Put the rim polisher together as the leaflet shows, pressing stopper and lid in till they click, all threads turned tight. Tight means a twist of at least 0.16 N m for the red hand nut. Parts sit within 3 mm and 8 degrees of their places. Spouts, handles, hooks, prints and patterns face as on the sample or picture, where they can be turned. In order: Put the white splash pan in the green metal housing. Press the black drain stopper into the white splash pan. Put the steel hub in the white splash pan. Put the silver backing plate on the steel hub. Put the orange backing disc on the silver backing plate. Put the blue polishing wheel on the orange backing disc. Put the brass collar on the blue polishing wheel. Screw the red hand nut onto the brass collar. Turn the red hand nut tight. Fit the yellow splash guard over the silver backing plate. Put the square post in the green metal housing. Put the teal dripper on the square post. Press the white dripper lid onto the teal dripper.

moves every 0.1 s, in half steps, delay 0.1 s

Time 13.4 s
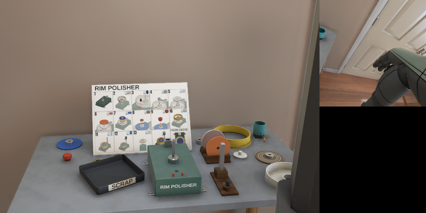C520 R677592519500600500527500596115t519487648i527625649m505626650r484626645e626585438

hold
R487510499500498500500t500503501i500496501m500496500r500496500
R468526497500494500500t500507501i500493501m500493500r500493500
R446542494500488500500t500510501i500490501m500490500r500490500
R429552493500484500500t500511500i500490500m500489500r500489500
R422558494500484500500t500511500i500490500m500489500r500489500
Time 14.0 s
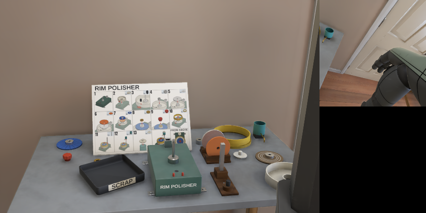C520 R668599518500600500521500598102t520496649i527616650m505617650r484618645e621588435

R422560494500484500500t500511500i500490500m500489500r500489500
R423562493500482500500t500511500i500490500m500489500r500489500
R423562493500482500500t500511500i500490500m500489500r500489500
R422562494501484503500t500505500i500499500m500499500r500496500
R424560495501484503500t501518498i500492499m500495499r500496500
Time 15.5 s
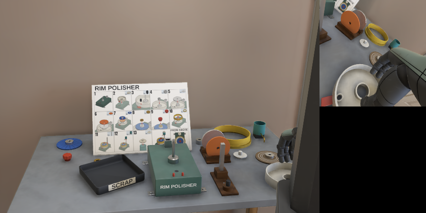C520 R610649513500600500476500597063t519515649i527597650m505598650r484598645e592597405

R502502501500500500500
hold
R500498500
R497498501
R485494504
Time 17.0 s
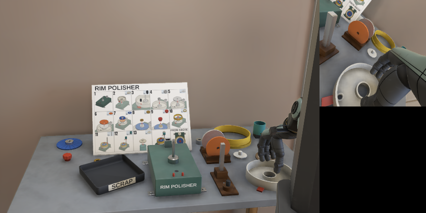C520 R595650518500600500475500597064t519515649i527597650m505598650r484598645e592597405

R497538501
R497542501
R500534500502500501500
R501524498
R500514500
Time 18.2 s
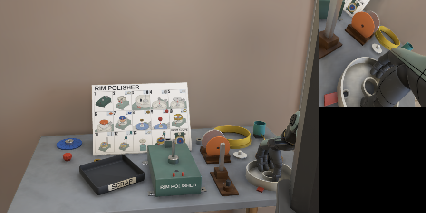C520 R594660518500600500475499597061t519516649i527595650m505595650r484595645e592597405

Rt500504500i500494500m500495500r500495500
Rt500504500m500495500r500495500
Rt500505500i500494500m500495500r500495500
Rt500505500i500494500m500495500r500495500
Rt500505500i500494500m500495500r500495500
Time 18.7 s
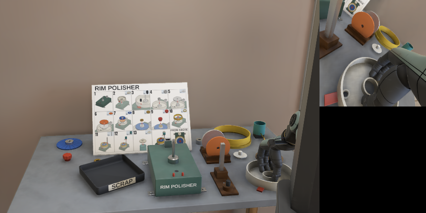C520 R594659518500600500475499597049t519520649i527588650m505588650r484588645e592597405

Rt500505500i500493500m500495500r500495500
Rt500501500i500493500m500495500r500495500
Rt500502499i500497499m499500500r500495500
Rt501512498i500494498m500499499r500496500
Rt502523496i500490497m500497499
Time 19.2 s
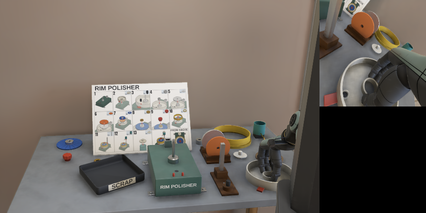C520 R594659518500600501475499597042t519520649i527582651m505582650r484580646e592597405

Rt502529494i500485496m501493498
hold
Ri499483495m500491497r500498500
hold
Rt503526494
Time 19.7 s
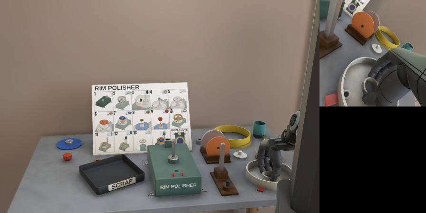C520 R594660518500600501475499597039t519525649i528582650m505583650r484577645e592597405

hold
hold
R515484505
R535462509500502500500
R555440515500506500500t502524495i500485497m501492498
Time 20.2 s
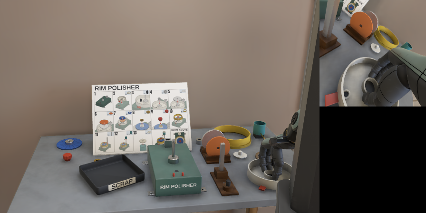C520 R597657518500600501476499597039t519524649i527582650m505582650r484576645e592597405

R564430514500508500500t502521496i500486497m501493498
R566424518500506500500t502524494i499485496m501492497
R566424518498506499500t503527493i499483495m501491497
R568424519498506499500
R568424519498506499500
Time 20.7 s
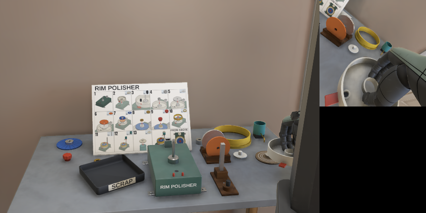C520 R614637523499600500482499598039t520525649i528582650m505582650r484576645e595597413

R569424517500508500500
R565428515500506500500
R553440514498504499500
R536456511499504497500
R519478506
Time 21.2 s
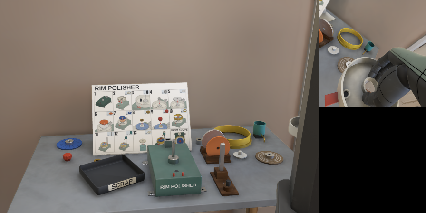C520 R631619527499600500487500599039t520525649i528582650m505582650r484576645e603594426

hold
hold
hold
hold
hold
B500500504
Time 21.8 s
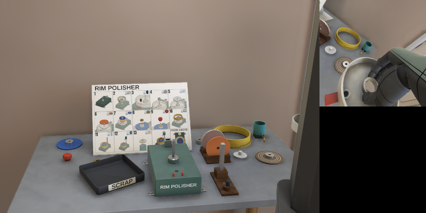C520 R633617528500600500488500599039t520525649i528582650m505582650r484576645e605593428

B500500511
B500500520
B500500527
R497500501 B500500534
B500500540
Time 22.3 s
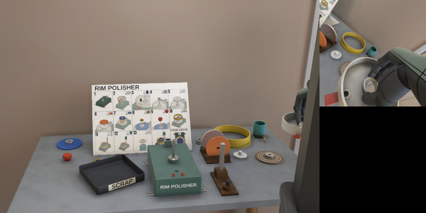C520 R623617530500600500481500598039t520525649i528582650m505582650r484576645e602593429

B500500547
R498498499 B500500552
B500500556
B500500560
B500500562
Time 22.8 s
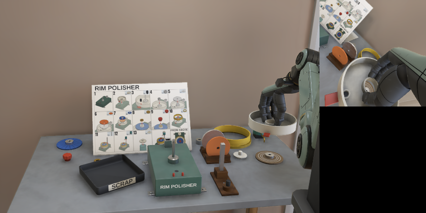C520 R593617535500600500462500593039t520525649i528582650m505582650r484576645e594593431

B500500564
B500500566
B500500566
B500500565
B500500563
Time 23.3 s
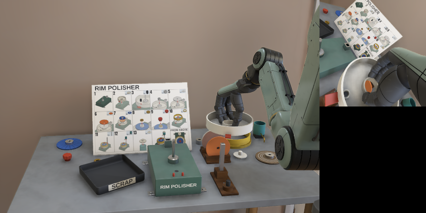C520 R555617532500600500440500580039t520525649i528582650m505582650r484576645e582593431

B500500561
B500500557
B500500552
R500500500499500502500 B500500546
B500500541
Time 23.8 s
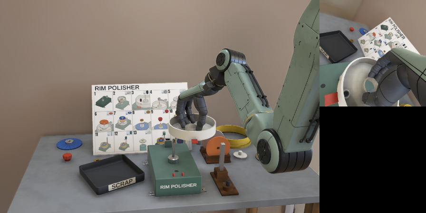C520 R523617521500600500424500565039t520525649i528582650m505582650r484576645e571593429

B500500535
B500500528
R502498501 B500500520
B500500512
R504500502
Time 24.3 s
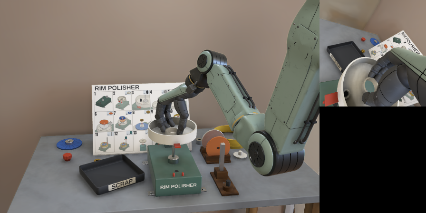C520 R509617513500600500417500556039t520525649i528582650m505582650r484576645e566593427

hold
Rt503526494
hold
hold
R504508502
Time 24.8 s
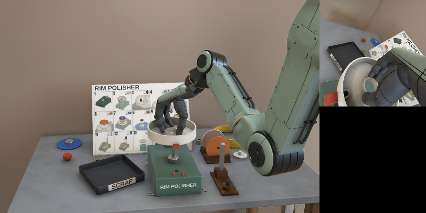C520 R509617513499600500417500556039t520525649i528582650m505582650r484576645e565593427

R508516506
R510520507501502503500
R508522506
R506536502
R502548501
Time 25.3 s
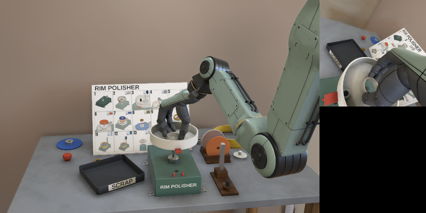C520 R511623515498600500418498557039t520525649i528582650m505582650r484576645e567594425

R500556500
R500554500
R500540500
R500526500
R501516498
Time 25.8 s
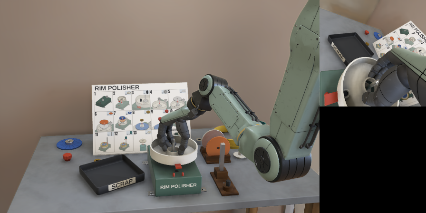C520 R511636515498600500418499557039t520525649i528582650m505582650r484576645e568595422

R500510500
R500508500
R500508500
R501508498
R501508498
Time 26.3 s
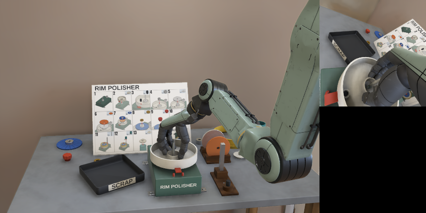C520 R511639515498600500418499557039t520525649i528582650m505582650r484576645e568595422

R500504500
hold
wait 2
R500506500
R500514500500498500500
R501514498
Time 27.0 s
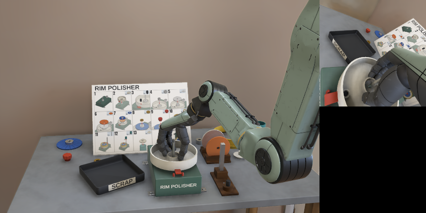C520 R511641515498600500418498557039t520525649i528582650m505582650r484576645e568595421

R500508500
R500504500
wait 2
Rt501513498i499491498m500495499
R500498500t500501500i500499500m500499500
Rt500499500i500501500m500501500r500501500
R500498500
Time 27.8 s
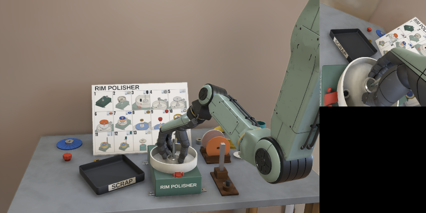C520 R511643515498600500417499556041t520523649i528583651m505583650r484576645e568595421

R500496500t500500499i500501500m500501500r500502500
R500494500m500501500r500502500
R500490500t500496500i500505500m500506500r500506500
R500484500t500493500i500511499m500509499r500512500
R500474500t499491500i499512499m500511499r500517500
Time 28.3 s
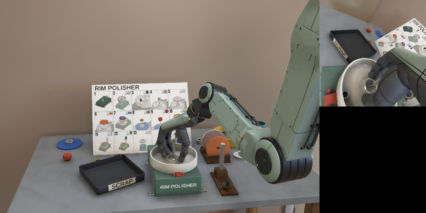C520 R511641515498600500417498556047t520521648i528587651m505587650r484580645e568595421

R500466500t499494500m500508500r500514500
R500460500t499499500r500510500
R501462498
R500476500r500502500
hold
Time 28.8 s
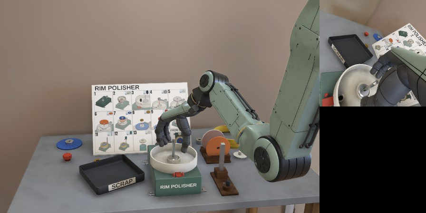C520 R511632515498600501417498556063t519515649i527597650m505597650r484598646e568595422

hold
R500500500
hold
Rt500497501i499504501m500495498r500499500
Rt500489502i497513502m500475486r500482494
Rt500479500i494522500m502460463r501459474
Rt501477498i494521498m502463452r502455450
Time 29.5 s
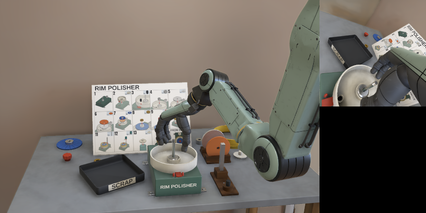C520 R511631515498600500417498556065t519511650i526602651m505589646r484594645e568594423

Rt500482497i495515497m502482460r503469447
Rm501494479r502489464
Rm501497491
Rm501499494r500500493
Rr500501495
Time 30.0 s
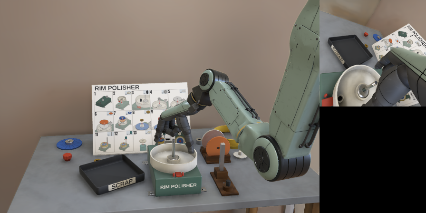C520 R511631515498600500417498556082t519487647i519623649m508552595r487547585e568594423

Rm500501497
hold
R501500503t500507502i500498501
R512494518500496500500t500510501i500495501
R528488536500492500500t500513501i500492501
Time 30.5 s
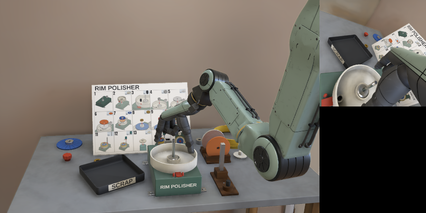C520 R511631515498600500417498556079t519489648i519622649m508552590r487548580e568594423

R547482547500486500500t500512500i500490500
R563480545498482499500t500511500i500490500
R574478515498482499500t500511500i500490500
R580480476501482498500t500511500i500490500
R579484449501482498500t500511500i500489500
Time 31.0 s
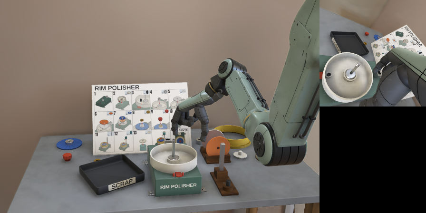C520 R527626523498600500410499543052t519508649i519607650m508552590r487548580e570592433

R574490436499482497500t500511500i500489500
R569498432499480497500t500510500i500489500
R564508432498480499500t500509500i500489500
R560528437498482499500t500509500i500489500
R554550441499482497500t500509500i500489500
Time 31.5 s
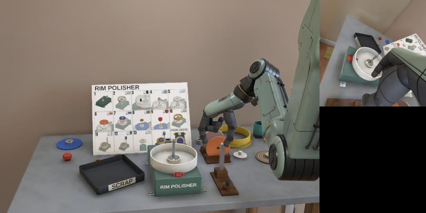C520 R547626506499600501403499526029t519523649i520590650m508552590r487548580e576595422

R540570454499482497500t500507500i500495500
R526582470499482497500t501503500i501496500
R513574484499486497500t501500500i500497500
R505554493498492499500t501507498i502490498m500500498r500500498
R501530498t500501500i500499500m500501500r499500500
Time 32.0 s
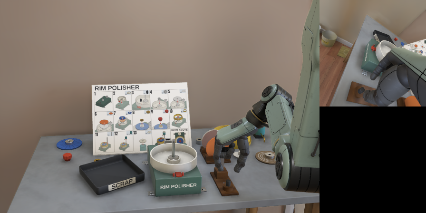C520 R555645497500600500401500511017t520531649i520581650m508552590r487548580e577596414

Rr500500501
Rm500500501r500500501
hold
R500502500
R500514500
R502528501501500498500
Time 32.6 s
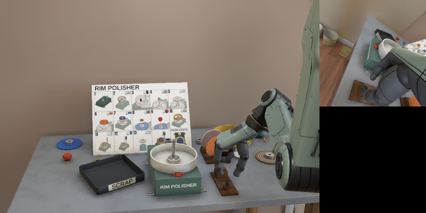C520 R555647497500600500401500510016t520532649i521580650m508552590r486548580e577596414

R500530500
R500526500
R501520498
R500514500
hold
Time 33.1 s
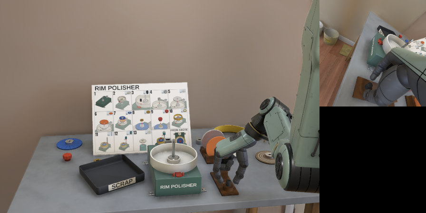C520 R555654497500600500401500510016t520532649i521580650m508552590r486548580e577596414

hold
hold
Rt500504500i500496500
Rt500506500i500495500
Rt500506500i501494500
Rt500505500i501494500
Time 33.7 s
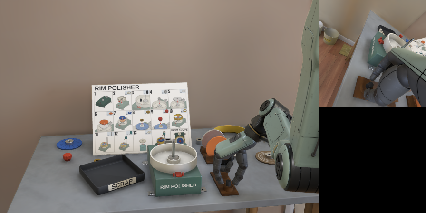C520 R555655497501600500401500510011t520535649i521577650m508552589r486548580e577596414

Rt500504500i501495500
Rt499504500i500495500
Rt499505500i500495500
Rt500503499i500497499
Rt502509497i502491497m500500498r500500497
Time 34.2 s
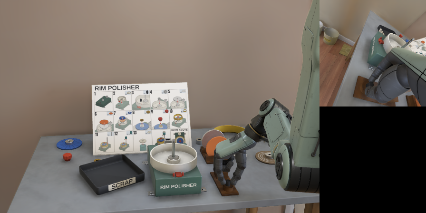C520 R555655497501600500401500510003t519540649i521571651m508552589r486548580e577596414

Rt502515495i503484494m500499496r500500496
Rt502517494i503483493
Rt502518494i503482493m500500496r500500496
Rm500500496
Rm500500496r500500497
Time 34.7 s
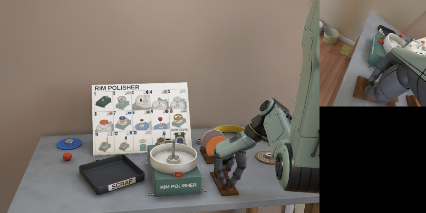C520 R555655497501600500401500510000t520542648i522569650m508552585r487548576e577596414

Rm500500496r500501497
R500498500
R500492500m500500496r500501497
R496474500500498500500
R487446501500494500500m500501497r500501497
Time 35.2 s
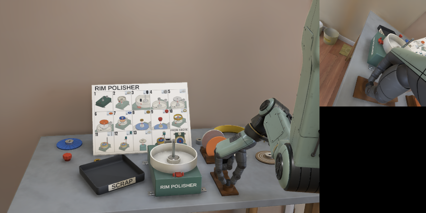C520 R555654497501600500401500510000t520542648i522569650m508552580r486550571e577596414

R469430502500490500500
R446430503500488500500
R426440505497488501500m500501499r500501499
R415450505497486501500
R413454506499486502500
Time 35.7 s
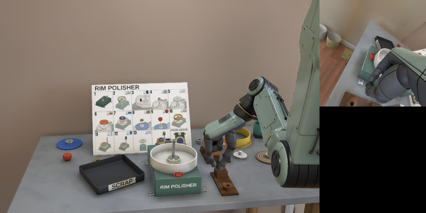C520 R544637498501600500400501501001t520542648i522569650m508553577r486551568e575596418

R413456506499488502500
R413462504499488502500
R411478503501486503500
R426500505501488503500
R455524502499494502500
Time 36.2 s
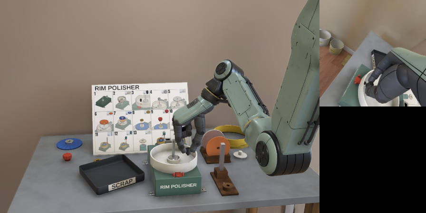C520 R520627499501600500401501488001t520542648i522569650m508554576r486551568e569593427

R482532501499496502500
R497518501
R502504501
hold
hold
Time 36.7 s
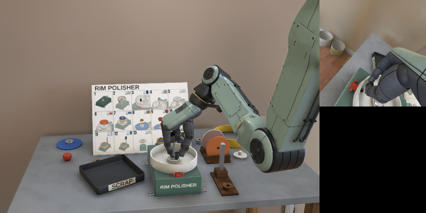C520 R513632499500600500401500484001t520542648i522569650m508554576r486551568e567593429

R502514501502500501500t503517494i502483494
R502528501503500503500
R503532499504500506500
R504528500
R502520501501500503500
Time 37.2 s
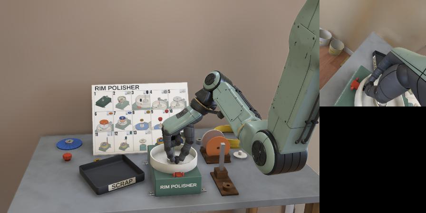C520 R514636499498600502401498484001t520542648i522570650m508554576r486551568e568594427

R500512500
R500510500
R500508500
hold
hold
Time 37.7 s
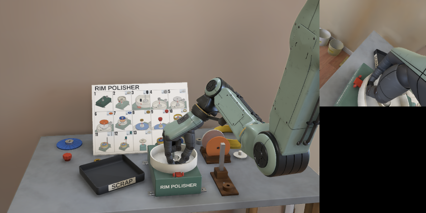C520 R514640499497600502401497484001t520542648i521570650m508554576r486551568e568594426

hold
R500504500t504526490i505473488
R500508500t505534485i507465483
R500508500t505535484i507464482
R500510500
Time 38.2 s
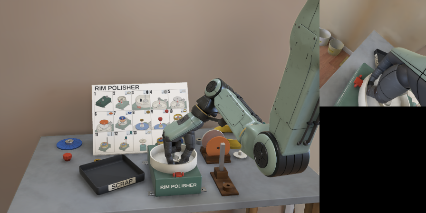C520 R514641499497600502401497484000t520542648i522569650m508554576r486551568e568594426

R500514500
R500516500
R500518500
R500520500
hold
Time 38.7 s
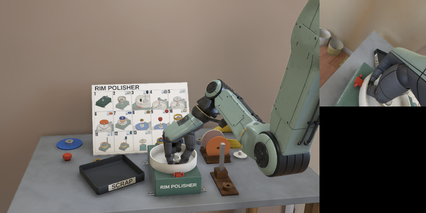C520 R514641499496600502401496484000t520543648i522569650m508554576r486551568e568594426

R500520500
hold
hold
R500512500
R500504500
R500502500
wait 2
R501502498t503527489i505472488
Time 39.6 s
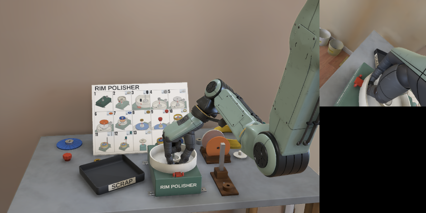C520 R514641499496600502401497484000t520543648i522569650m508554576r486551568e568594426

R500500500t501509497i502490497
R500500500t500499500i500501500
R500498500
R500490500t500499500
R500480500i500501500
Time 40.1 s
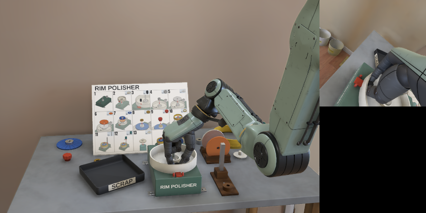C520 R514641499497600502401497484002t520541648i522571650m508554576r486551568e568594426

R500474500t500497500i499503500
R501474498t500496500i499504500
R500482496t501495500i499505500
Rt502495500
Rt501498500m500500502r500499503
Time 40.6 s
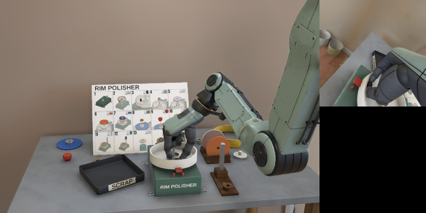C520 R514636499497600502401497484007t520538648i521574650m508554576r486551568e568594427

Ri500500499m500500505r500499506
Rt499501501i500499500m500499505r500499506
Rm500499509r500499507
R501486503500506500500t499495500i499505500r500499506
R502462510498514499500t499491500i499508500m499501505r500499505
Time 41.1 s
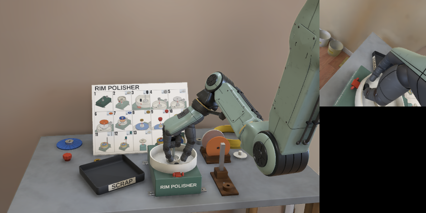C520 R514636499497600502401497484009t520536649i521576650m508553582r487550574e568594426

R509442526496522498500t500488500i499511500m499500503r500499503
R515432546494528499500i499508500m500500502
R519432561493532501500
R523438573493532501500m500500502
R525446578492532499500i500501500m500500501
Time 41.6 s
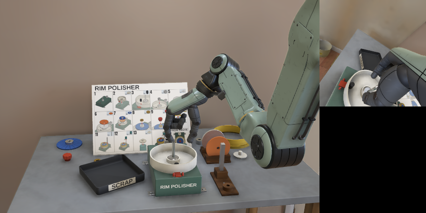C520 R517620509497600499400497507027t520525649i520587650m508553588r487548580e568592433

R525450583494534499500
R525452583496534500500
R527452584495532502500
R527452584495532502500
R527452584495534502500
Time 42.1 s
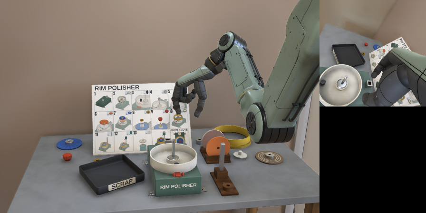C520 R524606531495600493407498538028t520524649i520588650m508553589r487548580e568584450

R528452582495534502500
R528452582495534502500
R528454582497532503500
R528454582496532505500
R528452582496534505500
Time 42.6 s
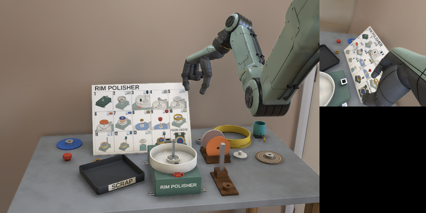C520 R531593554489599489424499565028t520524649i520588650m508553589r487548580e570573467

R527452584498534504500
R528452582498534504500
R526452581498534506500
R524458571498530504500
R517468555499522502500
